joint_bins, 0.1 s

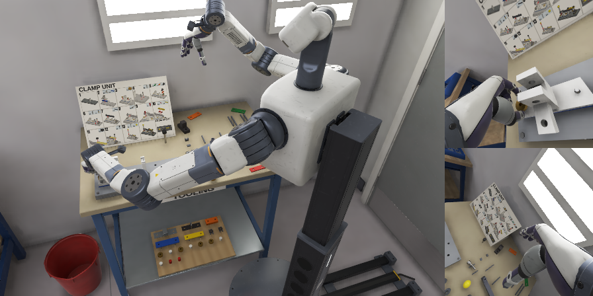R joints 79 15 -43 96 41 -115 49, 591 -73 462, 0 0 -100, 100 0 0, 96, tips 15 -12 123, 21 106 124, 4 106 125, -13 107 122, -28 104 102. L joints 49 41 -52 55 68 -43 -12, 692 378 61, 1 0 -100, -97 26 -1, 11, tips 8 -29 125, 23 -64 126, 7 -44 70, -10 -41 62, -22 -41 56. Torso joints 835. Base. Camera -319 777 1015, 51 -58 -63, -74 -67 2

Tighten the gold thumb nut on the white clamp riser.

128 128 128 128 128 128 128 255 128 128 128 128 128 128 128 128 128 128 128 128 128 128 128 128 128 128 128 128 128 128 0 127 127 128 128 128 128 128 128 128 128 128 128 128 128 128 128 128 128 128
